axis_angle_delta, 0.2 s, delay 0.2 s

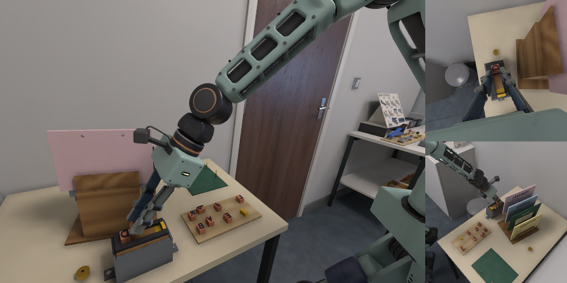R 662 90 129, 46 23 -86, 63 -76 14, 23. Base. Camera 480 392 433, 12 -93 -35, -99 -15 7

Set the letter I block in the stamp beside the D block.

position: -0.1 0.0 -1.0; rotation: 0.52 0.86 -0.02 0.2; gripper: 0.0
base: 0.0 0.0 0.0
